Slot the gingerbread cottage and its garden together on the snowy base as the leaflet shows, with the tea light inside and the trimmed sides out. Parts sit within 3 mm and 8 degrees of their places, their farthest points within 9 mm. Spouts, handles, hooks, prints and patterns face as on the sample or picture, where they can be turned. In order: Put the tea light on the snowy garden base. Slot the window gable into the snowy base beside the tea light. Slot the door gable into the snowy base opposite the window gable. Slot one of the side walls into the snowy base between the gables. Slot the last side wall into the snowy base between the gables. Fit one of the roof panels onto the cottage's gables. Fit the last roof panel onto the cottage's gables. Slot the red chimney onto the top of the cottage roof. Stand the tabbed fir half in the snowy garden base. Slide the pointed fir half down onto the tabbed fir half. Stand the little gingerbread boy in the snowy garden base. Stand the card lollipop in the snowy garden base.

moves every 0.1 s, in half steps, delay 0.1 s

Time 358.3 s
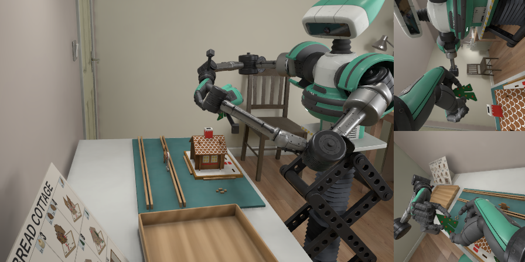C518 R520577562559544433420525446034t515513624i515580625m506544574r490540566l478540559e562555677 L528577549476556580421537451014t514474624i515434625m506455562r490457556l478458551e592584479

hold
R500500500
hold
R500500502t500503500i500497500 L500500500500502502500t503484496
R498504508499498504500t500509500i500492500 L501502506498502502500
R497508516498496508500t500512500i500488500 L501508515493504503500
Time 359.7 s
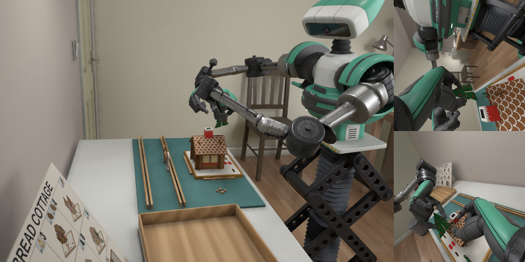C518 R515588583551558436423497436011t515528624i515565625m506544574r490540566l478540559e572559685 L527589567484576563411517457014t515474624i515434625m506455562r490457556l478458551e580577490

R484544572495484534500t500501500i500499500m500500501r500500499l500500501 L497542569469520504500e457454565
R484542570498484532500t500505499i500496499m500500499r500500499l500500499 L497542565471520502500
R488538563499484528500t500496501i499504501m500500501r500500501l500500501e509502506 L499538555475516501500
R490528553497488524500t499497501 L500532543481512502500
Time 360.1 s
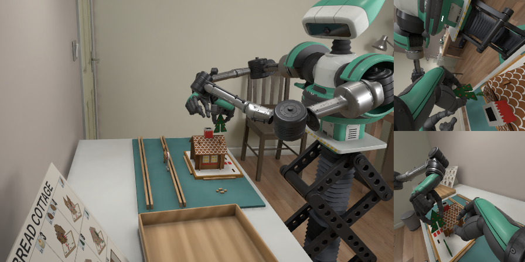C518 R512597598544567440434479428005t515532624i516561624m507544574r490540565l479539559e576561687 L527599580489587547406506468014t515474624i515434625m506455562r490457556l478458551e571569504

R493520535499490516500 L499524526487508502500
R496514522500494510500 L499516514494506501500e495488524
R498506510 L499508506e499490506
hold
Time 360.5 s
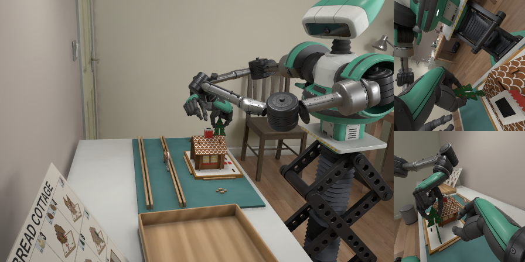C518 R510602606539571442442470424009t515529625i515563625m507544574r490540566l479539560e577561688 L526604586492592539404503474014t515474624i515434625m506455562r490457556l478458551e569566514

hold
hold
L500502500502502502500
L500504500504506503500e498494498
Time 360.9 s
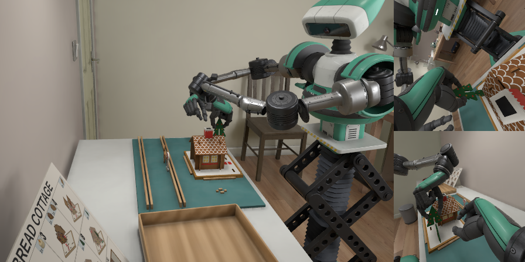C518 R510602607539572442442470424009t515529625i515563625m507544574r490540566l479539560e577561688 L526604586492592539403502474014t515474624i515434625m506455562r490457556l478458551e569566514

L498508500504506503500
L498510498504506503500e496492499
L500510500e498494498
R500500500 L500510500e498492498
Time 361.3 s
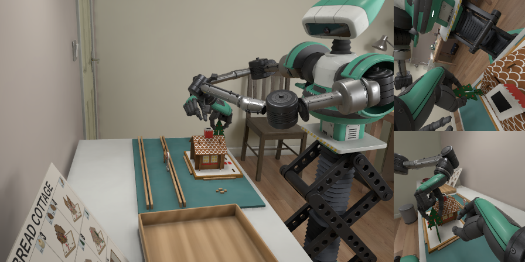C518 R510602607539572442442470424009t515529625i515563625m507544574r490540566l479539560e577561688 L526606586492591542402501478014t515474624i515434625m506455562r490457556l478458551e569565514

L500508500e498492498
L500506500e498492498
hold
hold
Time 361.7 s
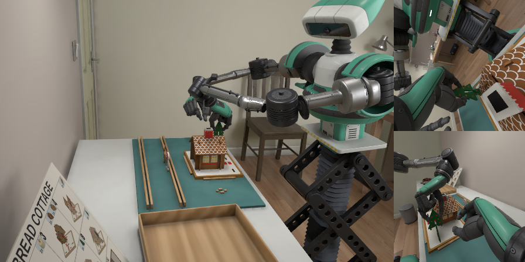C518 R510602607539572442442470424009t515529625i515563625m507544574r490540566l479539560e577561688 L526608586492590542402501478014t515474624i515434625m506455562r490457556l478458551e568563513

hold
L500508498
L500516498
L500524498502498498500
L498526500
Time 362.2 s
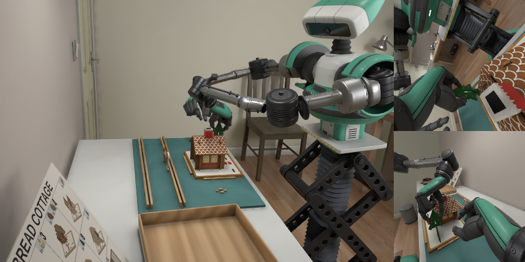C518 R510602607539572442442470424009t515529625i515563625m507544574r490540566l479539560e577561688 L526609586492590542402501478014t515474624i515434625m506455562r490457556l478458551e568564513

L498524500504500499500
L500520500504500501500
L500520500504500501500
L500518500504500501500
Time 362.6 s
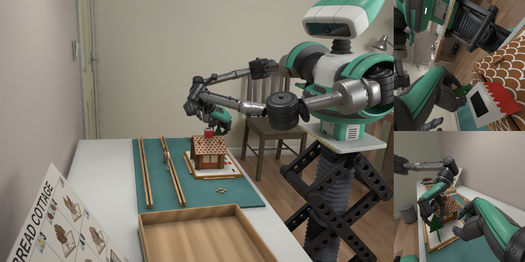C518 R510602607539572442442470424009t515529625i515563625m507544574r490540566l479539560e577561688 L526613586492589544403502478014t514474624i515434625m506455562r490457556l478458551e569566513

L500516500
L500512498502500500500
hold
hold
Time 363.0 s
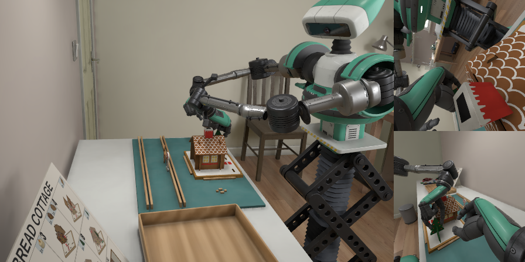C518 R510602607539572442442470424009t515529625i515563625m507544574r490540566l479539560e577561688 L526616586492589546402502478014t514474624i515434625m506455562r490457556l478458551e570568513

hold
hold
L502498500t501488497i502511497
Lt500496499i500504499
Lt500501500i500499500
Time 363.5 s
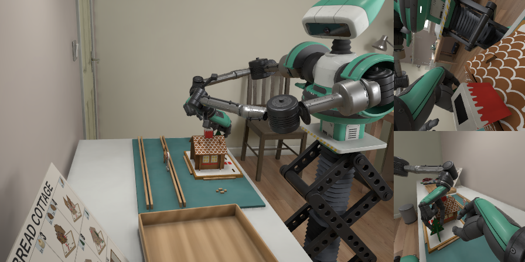C518 R510602607539572442442470424009t515529625i515563625m507544574r490540566l479539560e577561688 L526617586492589546402502478014t514474624i515434625m506455562r490457556l478458551e570568513

Lt500501500i500499500
Lt500501500i500499500
Lt500502500i500498500
Lt501505500i500494500m500501502r500501501l500501501
Lt501506500i500493500m500501506r500501502
Lt501504500i500495500m500502507r500502506l501502505
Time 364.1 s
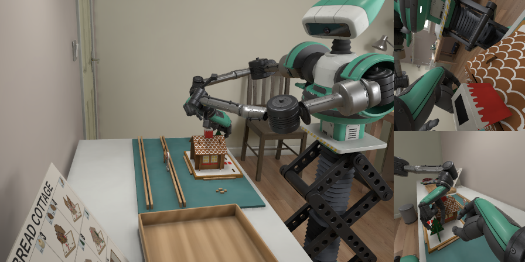C518 R510602607539572442442470424009t515529625i515563625m507544574r490540566l479539560e577561688 L526617586492588546402502478022t514479624i515428625m506456563r490457556l478458551e570568513

Lm500501507r500501504l501501503
Lm500500506r500501506l501501506
Lr500501505
Ll500501504
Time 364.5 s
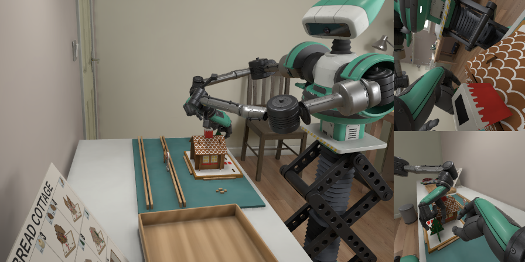C518 R510602607539572442442470424009t515529625i515563625m507544574r490540566l479539560e577561688 L526617586492588546402502478026t515482624i515425625m506457572r490459563l479460557e570568513

hold
Lm500500501r500500501
hold
L500498500496500501500
L500496502487500502500e492480511
L501496504482500500500e488468518
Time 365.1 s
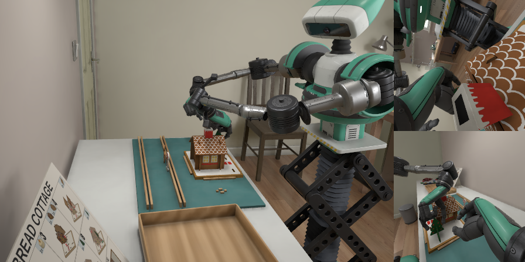C518 R510602607539572442442470424009t515529625i515563625m507544574r490540566l479539560e577561688 L526617586491589545402502478026t515482624i515425625m506457574r490460566l478461559e570568513

L499496506480500500500
L499496504484502501500
hold
hold
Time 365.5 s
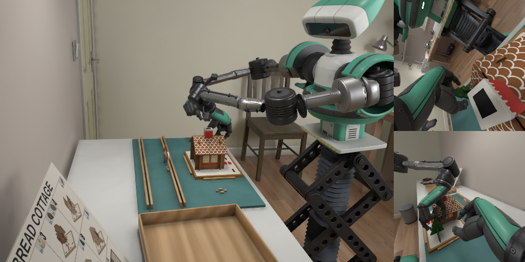C518 R510602607539572442442470424009t515529625i515563625m507544574r490540566l479539560e577561688 L526616586491593535402499478026t515482624i515425625m506457574r490460566l478461559e568563517

hold
Lt500496500i500505500
hold
Lt500496500i500505500
Lt500496500i500505500
